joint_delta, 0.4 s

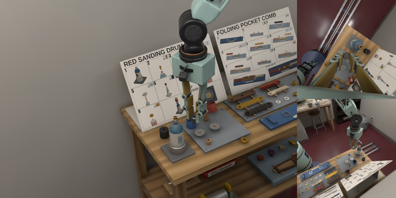R joints 29 34 111 0 35 -53, 650 -344 159, 0 -1 -100, 41 -91 1, 27. Torso joints 143. Camera 1191 562 994, -31 -75 -58, -89 44 -10

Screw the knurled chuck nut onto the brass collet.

R499487477503534122491
